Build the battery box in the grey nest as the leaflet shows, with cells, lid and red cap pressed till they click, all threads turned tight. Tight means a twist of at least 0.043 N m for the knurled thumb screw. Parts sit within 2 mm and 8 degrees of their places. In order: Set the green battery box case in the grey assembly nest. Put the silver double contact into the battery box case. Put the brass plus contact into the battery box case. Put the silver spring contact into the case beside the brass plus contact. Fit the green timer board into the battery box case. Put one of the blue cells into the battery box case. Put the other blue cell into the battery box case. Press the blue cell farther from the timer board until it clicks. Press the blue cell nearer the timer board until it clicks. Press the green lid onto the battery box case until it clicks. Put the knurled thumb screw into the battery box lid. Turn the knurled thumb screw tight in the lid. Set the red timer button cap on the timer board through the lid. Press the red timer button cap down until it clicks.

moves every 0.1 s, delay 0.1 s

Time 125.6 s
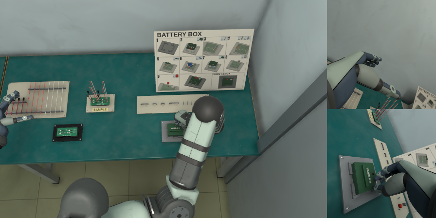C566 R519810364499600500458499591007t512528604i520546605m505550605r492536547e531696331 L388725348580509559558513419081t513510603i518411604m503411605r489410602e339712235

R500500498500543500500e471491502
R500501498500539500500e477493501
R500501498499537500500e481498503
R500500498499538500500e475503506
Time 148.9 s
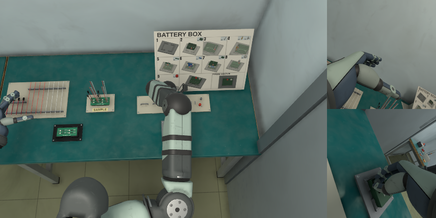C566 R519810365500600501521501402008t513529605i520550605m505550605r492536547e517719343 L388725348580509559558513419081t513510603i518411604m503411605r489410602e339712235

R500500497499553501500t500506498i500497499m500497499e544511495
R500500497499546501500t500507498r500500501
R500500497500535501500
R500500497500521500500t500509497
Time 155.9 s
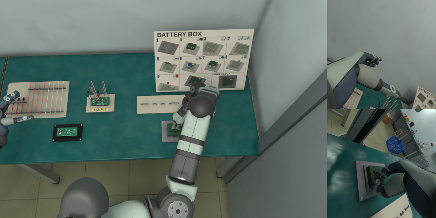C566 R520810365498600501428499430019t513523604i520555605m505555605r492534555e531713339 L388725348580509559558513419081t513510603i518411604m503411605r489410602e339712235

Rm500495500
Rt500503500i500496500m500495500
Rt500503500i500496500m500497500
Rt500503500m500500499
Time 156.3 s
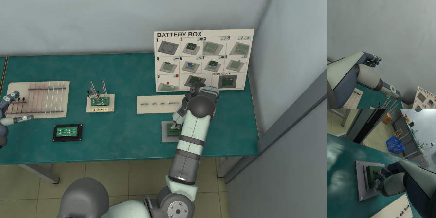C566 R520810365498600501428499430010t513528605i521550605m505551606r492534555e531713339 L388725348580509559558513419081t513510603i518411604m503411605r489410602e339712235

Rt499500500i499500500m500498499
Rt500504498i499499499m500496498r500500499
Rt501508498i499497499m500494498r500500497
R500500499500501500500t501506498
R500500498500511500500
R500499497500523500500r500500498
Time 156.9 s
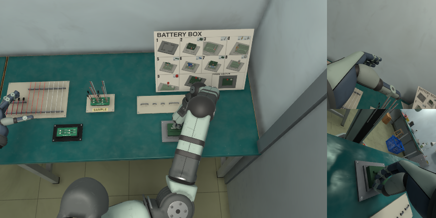C566 R519810365499600501421499439009t513528604i520549605m505549605r492534553e532713338 L388725348580509559558513419081t513510603i518411604m503411605r489410602e339712235

R501499498500537500500t501507498m500496499r500500498
R501500498500548500500r500500498
R501500498500552501500r500500498
R500500498500553501500t501508498m499495498r500500498e526483479
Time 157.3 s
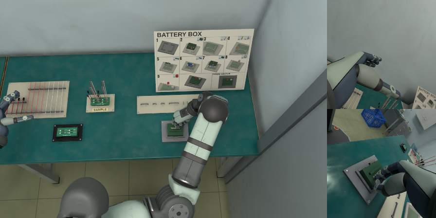C566 R520810365499600501400499505008t513528604i520549605m506549606r492534550e542706331 L388725348580509559558513419081t513510603i518411604m503411605r489410602e339712235

R500500497499553500500t501509498i499497499r500500498
R500500497499553500500r500501498
R499500498499554500500
R499500498500554500500
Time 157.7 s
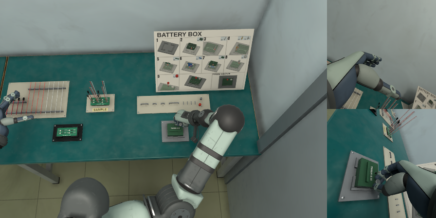C566 R519810364499600500427499569008t512529604i520549605m505549606r492535548e548699324 L389725348580509559558513419081t513510603i518411604m503411605r489410602e339712235

R500500498500551500500
R500500498500549500500r500501499e483493506
R500500498499544500500
R499500498500537500500
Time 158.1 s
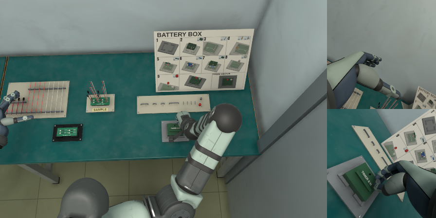C566 R519810364498600500498500600008t513529604i520550605m505550606r492536547e542696326 L388725348580509559558513419081t513510603i518411604m503411605r489410602e339712235

R499500498500534500500
R499499499500534500500
R499499499500534500500
R499499499500535500500
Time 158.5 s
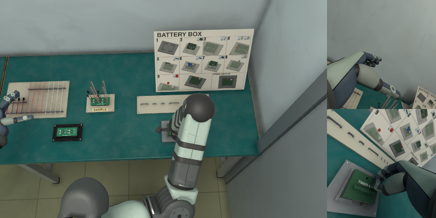C566 R519810364498600501540500591008t513529604i520550605m505550606r492536547e521695332 L388725348580509559558513419081t513510603i518411604m503411605r489410602e339712235

R499500500499539500500
R500500500499547500500
R500500500499552500500
R499500500499553500500
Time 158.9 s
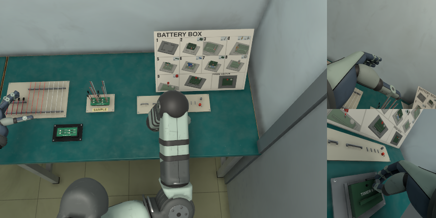C566 R519810364498600500589501546008t513529604i520550605m505550606r492536547e506698335 L388725348580509559558513419081t513510603i518411604m503411605r489410602e339712235

R499500500500554500500
R500500499500554500500
R500500499499553501500
R500500499499553501500
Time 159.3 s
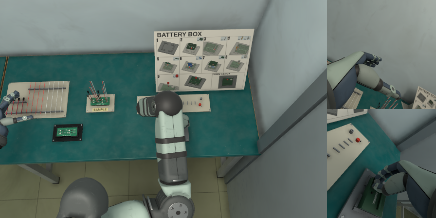C566 R519810364499600501595501468008t513529604i520550605m505550606r492536547e505706339 L388725348580509559558513419081t513510603i518411604m503411605r489410602e339712235

R501501499500553501500
R501501499500553501500t500507497r500501500
R500500499499553501500
R500500499499553501500t499504498i500497499m500496498
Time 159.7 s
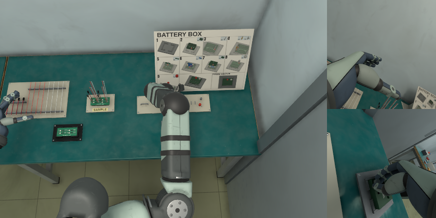C566 R519810365499600501543501409008t513529604i520550605m505549606r492536547e513716342 L388725348580509559558513419081t513510603i518411604m503411605r489410602e339712235

R501500498500553501500
R501500498500552501500t499505499r500499501
R501500497499546501500t499505499
R500500497499537500500
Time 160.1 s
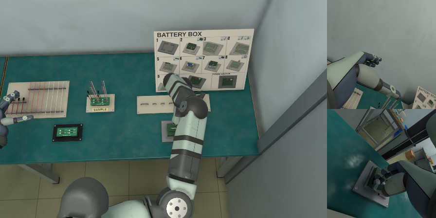C566 R519810365498600501462500408008t512528604i520549605m505549605r492536548e531723341 L389725348580509559558513419081t513510603i518411604m503411605r489410602e339712235

R500500498500523500500
R500500498500510500500t501507498m500497499
hold
Rt502509497
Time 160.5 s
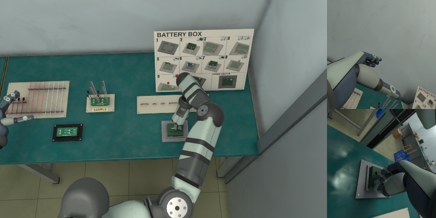C566 R519810365499600501449500414008t511528604i520549605m505549605r492536548e539725338 L388725348580509559558513419081t513510603i518411604m503411605r489410602e339712235

Ri499498499r500501499
Rt501505499i500499500m500498500
Rt499500500i501500500m500499500r500499500
Rt500499500i500501500m500501500r500499501
Rt500499500
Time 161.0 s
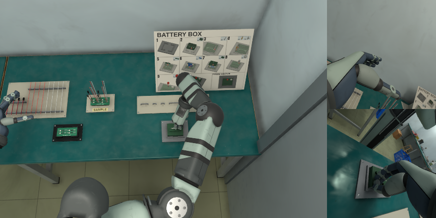C566 R519810364499600501449500414011t511526604i520549605m505549605r492535548e539725338 L388725348580509559558513419081t513510603i518411604m503411605r489410602e339712235

Ri500502500m500502500
Rt500499500i500502500m500503500
Rt500499500i500502500m500503500
Ri500502500m500503500
R500498499
R500495499i500502501m500502501
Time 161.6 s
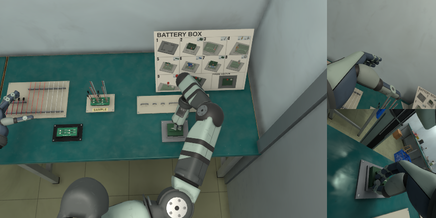C566 R519810364499600500449500414014t511525604i520551604m505552605r492535548e539725338 L388725348580509559558513419081t513510603i518411604m503411605r489410602e339712235

R500493500500494500500t501498500i500503501m500504501r500499502
R500494500501484500500m500503500r500499504
R499496500501470500500i500502500r500499505e461485510
R499498499500458499500i500502500r500499505e449483510
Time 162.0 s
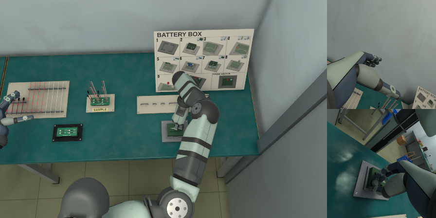C566 R520809365499600501480500402019t512523604i520554605m505555605r492534552e530721341 L389725348580509559558513419081t513510603i518411604m503411605r489410602e339712235

R499498500501451499500t501500500m501500500
R500498500501448500500r500500502
R501499499500447500500
R500499498500448499500r500500501
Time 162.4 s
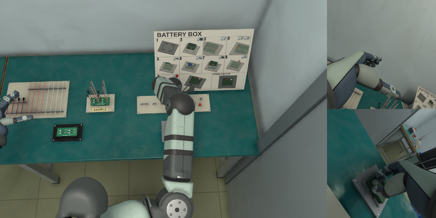C566 R519808365498600500546501411020t512523604i520556605m506555605r492534555e512713342 L388725348580509559558513419081t513510603i518411604m503411605r489410602e339712235

R500499498501449499500
R500499499501448500500
R500500499501448500500
R500500499501448499500
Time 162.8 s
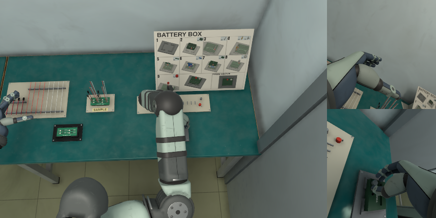C566 R519808364499600501598501480020t512523604i520556605m506555605r492534556e504703338 L388725348580509559558513419081t513510603i518411604m503411605r489410602e339712235

R501499499501448499500
R501499499500449500500
R501500499500454500500
R501500500501464500500
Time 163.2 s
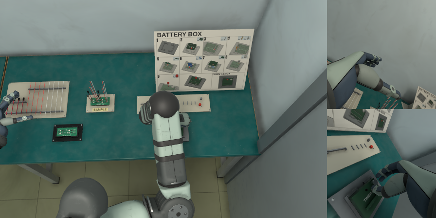C566 R519808364499600500587501549020t512523604i520556605m506555605r492534556e502696334 L388725347580509559558513419081t513510603i518411604m503411605r489410602e339712235

R501500500501478500500
R501499500501491500500
hold
R501500500500500500500
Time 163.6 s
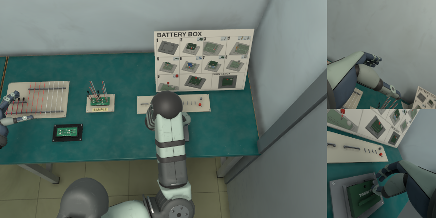C566 R519808364499600501580500561020t512523604i520556605m506555605r492534556e504695333 L388725348580509559558513419081t513510603i518411604m503411605r489410602e339712235

hold
R501500499
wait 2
R500503499500499500500
R500506498499499499500
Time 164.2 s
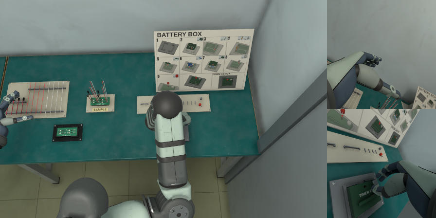C566 R519808364499600501579500561020t512523604i520556605m506555605r492534556e504695334 L388725348580509559558513419081t513510603i518411604m503411605r489410602e339712235

R501505499
R501503500500500500500
hold
hold
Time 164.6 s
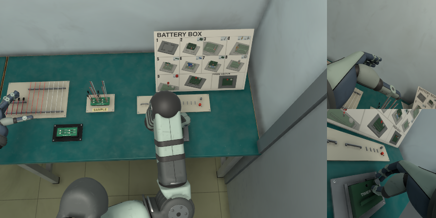C566 R519811364500600500579500561020t512523604i520556605m506555605r492534556e503697335 L388725348580509559558513419081t513510603i518411604m503411605r489410602e339712235

Rt500501500i500498500m500499500
Rt500505500i500495500m500495500
Ri500495500
Ri500494500m500495500
Rt500504500i500494500m499500500
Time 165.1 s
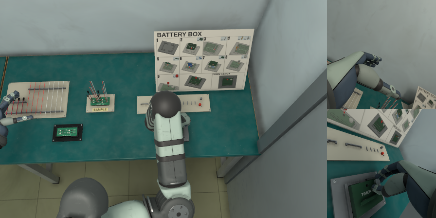C566 R519811364500600500579500561012t513527604i520552606m506552605r492534556e503697335 L388725348580509559558513419081t513510603i518411604m503411605r489410602e339712235

Rt500504500i500497500
Rt500502499i499498499m500498499
Rt501507497i498496498m500495498r500500498
R501500499500502500500
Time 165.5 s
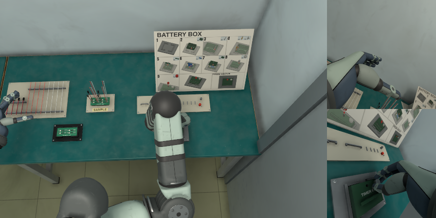C566 R519811364500600500579500561009t513529604i520550606m505551605r492534555e503697334 L388725348580509559558513419081t513510603i518411604m503411605r489410602e339712235

R501500499500510500500t501508497i499494498m500495498r500500497
R501499499500519500500t501509497i499494498m500495498
R500499499500532500500t501510497i499493498r500500498
R499499499500541500500r500500498
